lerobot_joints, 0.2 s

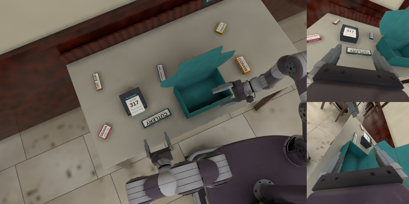R joints -4 43 19 113 -88 -67 124, 379 40 975, -1 92 -40, 49 35 80, 94. L joints 94 47 46 117 -80 -75 155, 260 377 915, 95 8 -31, 12 -99 10, 94. Torso joints 749. Base. Camera 50 365 2119, 31 -1 -95, -21 -98 -6
{"right_j1.pos": -4.1, "right_j2.pos": 43.3, "right_j3.pos": 18.8, "right_j4.pos": 113.5, "right_j5.pos": -88.4, "right_j6.pos": -66.6, "right_j7.pos": 123.9, "right_grip.pos": 100, "left_j1.pos": 93.9, "left_j2.pos": 46.8, "left_j3.pos": 46.0, "left_j4.pos": 116.9, "left_j5.pos": -79.8, "left_j6.pos": -74.9, "left_j7.pos": 155.0, "left_grip.pos": 100, "t1.pos": 748.6, "forward.pos": 0.0, "left.pos": 0.0, "turn_left.pos": 0.0}

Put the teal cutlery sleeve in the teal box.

{"right_j1.pos": -5.9, "right_j2.pos": 42.0, "right_j3.pos": 20.2, "right_j4.pos": 111.5, "right_j5.pos": -91.2, "right_j6.pos": -64.9, "right_j7.pos": 106.8, "right_grip.pos": 100, "left_j1.pos": 93.9, "left_j2.pos": 46.8, "left_j3.pos": 45.9, "left_j4.pos": 116.9, "left_j5.pos": -79.9, "left_j6.pos": -74.9, "left_j7.pos": 155.0, "left_grip.pos": 100, "t1.pos": 748.6, "forward.pos": 0.0, "left.pos": 0.0, "turn_left.pos": 0.0}
